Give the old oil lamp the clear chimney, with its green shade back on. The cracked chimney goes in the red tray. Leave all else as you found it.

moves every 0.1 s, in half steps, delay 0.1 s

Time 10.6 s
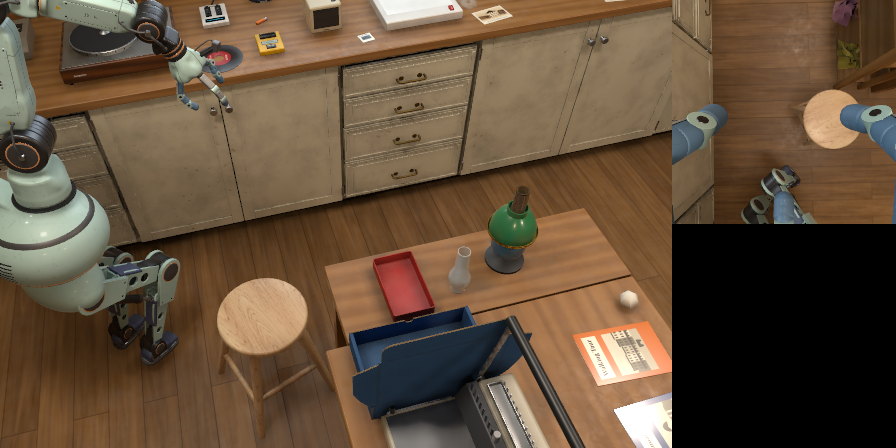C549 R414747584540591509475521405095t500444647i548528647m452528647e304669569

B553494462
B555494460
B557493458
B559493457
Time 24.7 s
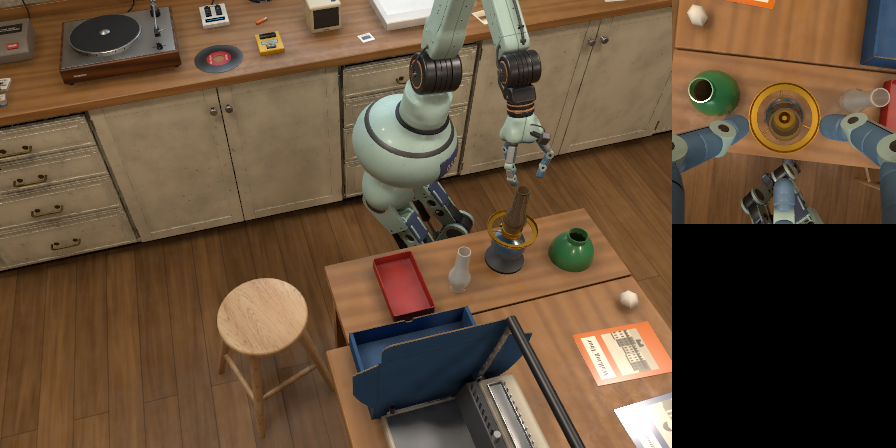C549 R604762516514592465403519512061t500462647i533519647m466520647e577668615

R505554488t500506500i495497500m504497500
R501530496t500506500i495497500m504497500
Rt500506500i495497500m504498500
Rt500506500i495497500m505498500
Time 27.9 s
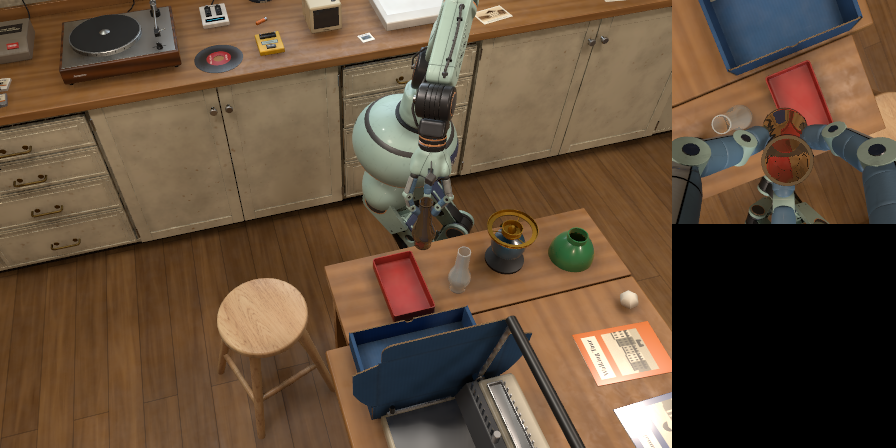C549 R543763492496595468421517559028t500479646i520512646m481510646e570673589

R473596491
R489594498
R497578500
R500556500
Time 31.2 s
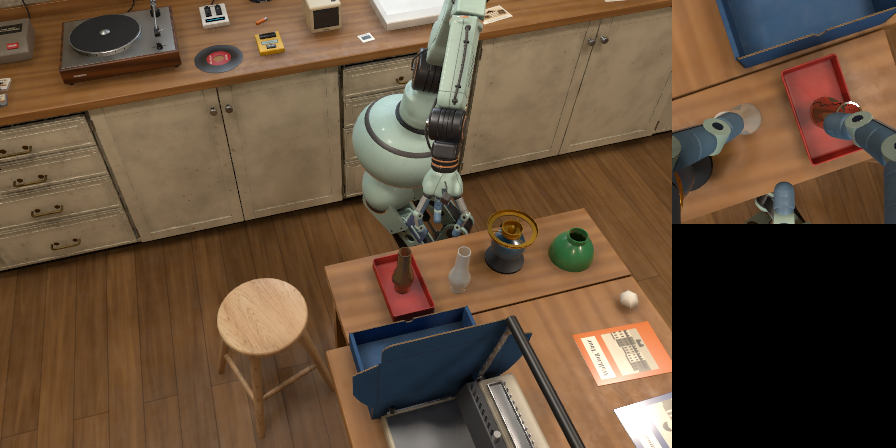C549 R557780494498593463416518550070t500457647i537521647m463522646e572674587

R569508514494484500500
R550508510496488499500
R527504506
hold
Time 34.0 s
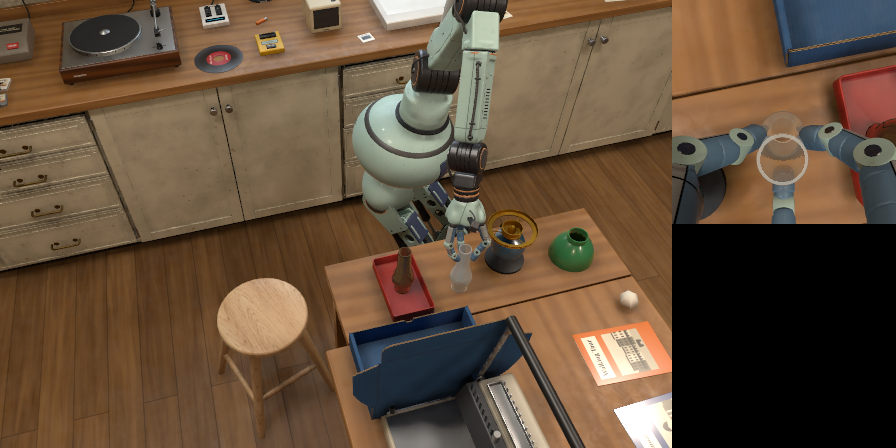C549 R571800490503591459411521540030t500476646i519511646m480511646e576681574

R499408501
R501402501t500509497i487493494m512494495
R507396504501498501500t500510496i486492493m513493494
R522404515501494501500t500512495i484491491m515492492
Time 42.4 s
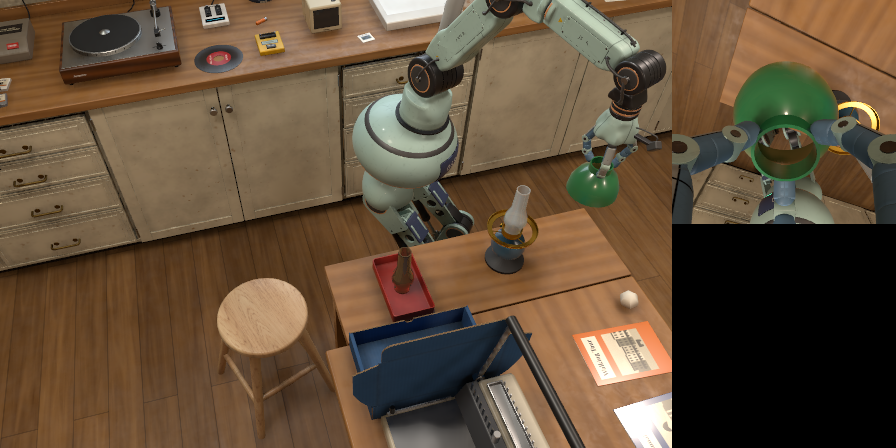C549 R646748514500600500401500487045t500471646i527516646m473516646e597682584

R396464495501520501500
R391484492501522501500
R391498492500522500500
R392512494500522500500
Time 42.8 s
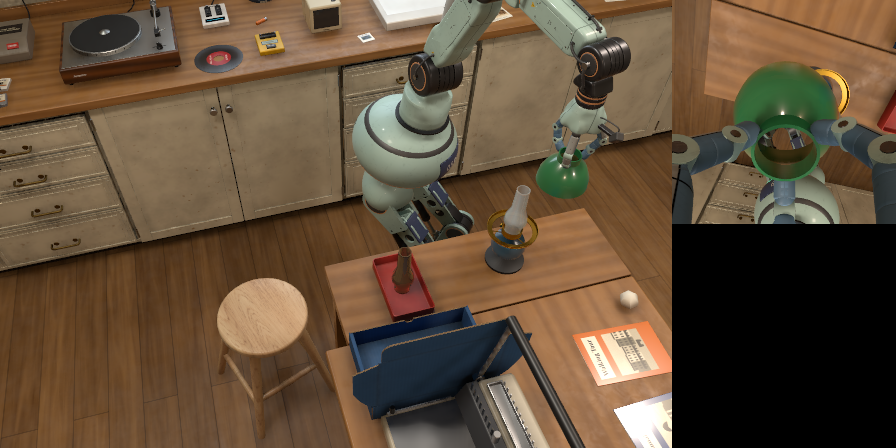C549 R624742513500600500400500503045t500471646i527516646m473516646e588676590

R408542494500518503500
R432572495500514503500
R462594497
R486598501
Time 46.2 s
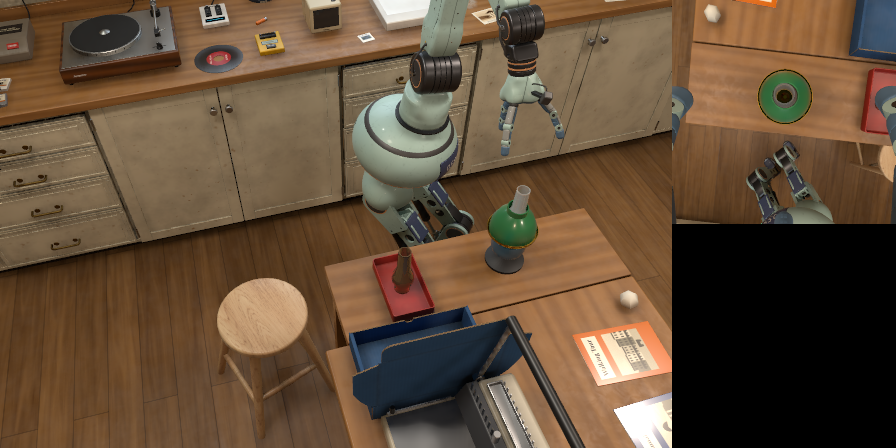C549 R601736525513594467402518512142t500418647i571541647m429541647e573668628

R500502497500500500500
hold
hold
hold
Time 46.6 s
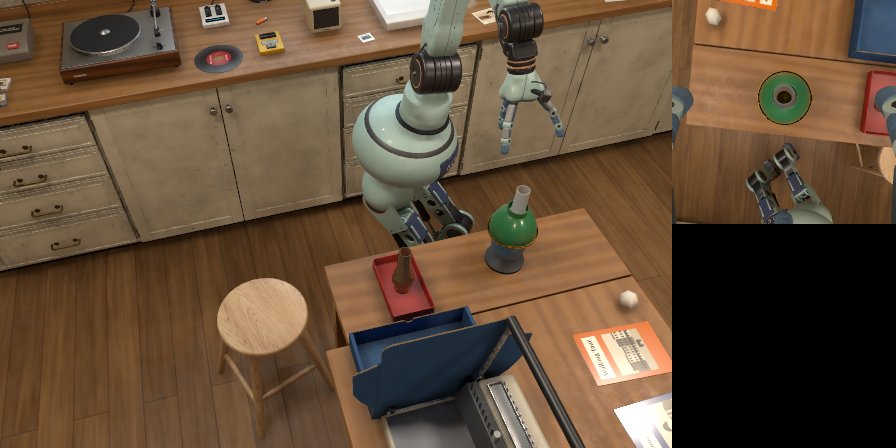C549 R601736525513593467402518512142t500418647i571541647m429541647e573668629

hold
hold
hold
hold
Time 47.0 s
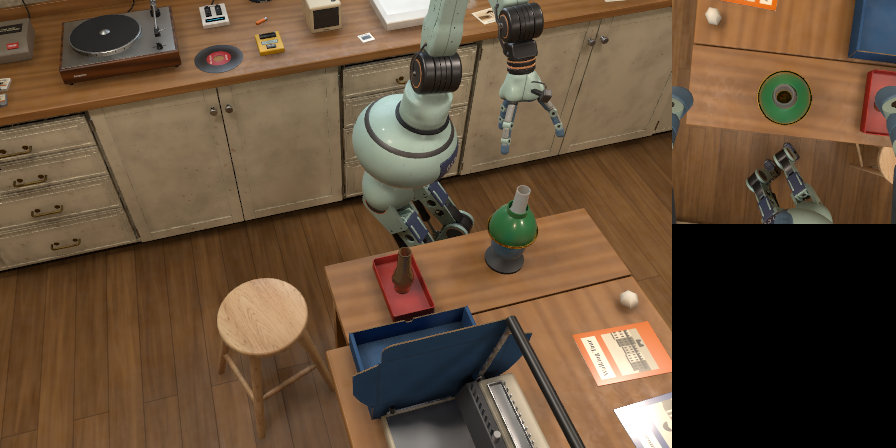C549 R601736525513594467402518512142t500418647i571541647m429541647e573668629

hold
hold
hold
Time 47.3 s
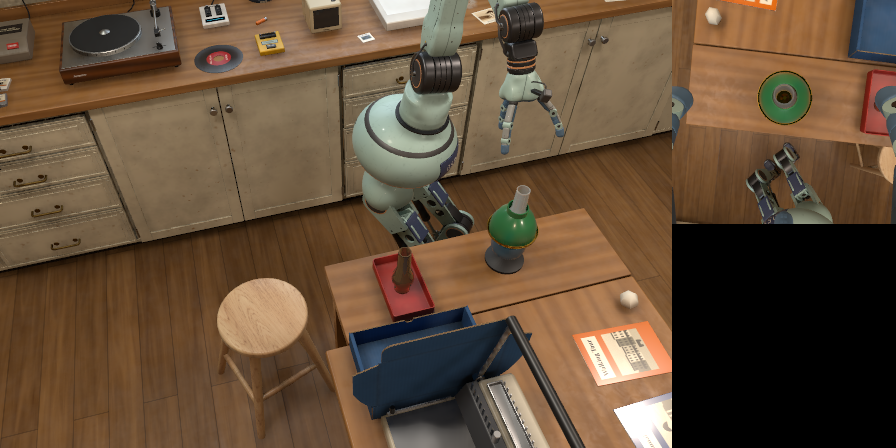C549 R601736525513594467402518512142t500418647i571541647m429541647e573668629

hold
hold
hold
hold
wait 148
done
